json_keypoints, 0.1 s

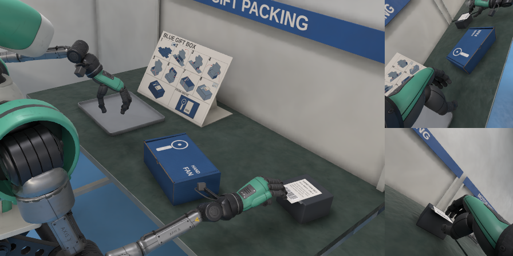R 643 -361 82, 80 -18 -58, 56 -13 82, 24, tips 15 27 125, 21 66 125, 4 66 125, -13 67 122, -27 69 110. L 456 194 170, 0 1 -100, -82 57 0, 46, tips 15 -17 124, 21 -77 125, 4 -77 125, -12 -77 122, -27 -80 109. Base. Camera -160 -898 817, 58 65 -49, 77 -64 6
{"right": {"points": [547.6, -339.8, 151.5, 630.8, -358.6, 64.2, 655.7, -364.3, 100.4], "thumb": [14.8, 27.0, 124.6], "index": [20.7, 66.2, 125.2], "middle": [3.6, 66.2, 125.3], "ring": [-12.7, 66.8, 121.8], "little": [-27.1, 68.8, 109.6]}, "left": {"points": [456.2, 193.4, 290.2, 429.3, 212.7, 170.3, 483.3, 175.4, 170.1], "thumb": [14.7, -16.6, 124.1], "index": [21.1, -77.1, 125.3], "middle": [3.7, -77.4, 125.4], "ring": [-12.1, -77.5, 121.9], "little": [-27.5, -79.9, 109.3]}, "base": [0.0, 0.0, 0.000]}

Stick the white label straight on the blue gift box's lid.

{"right": {"points": [569.8, -345.4, 151.3, 653.0, -364.3, 64.2, 677.8, -369.9, 100.2], "thumb": [14.7, 27.0, 124.6], "index": [20.6, 66.0, 125.4], "middle": [3.6, 66.6, 125.3], "little": [-27.1, 68.6, 109.6]}, "left": {"points": [456.0, 193.4, 290.2, 429.2, 212.7, 170.3, 483.4, 175.3, 170.2], "thumb": [14.7, -16.5, 124.1], "index": [21.1, -77.3, 125.3], "middle": [3.6, -76.7, 124.7], "ring": [-12.1, -77.7, 122.0], "little": [-27.4, -80.4, 109.2]}, "base": [0.1, 0.0, 0.000]}
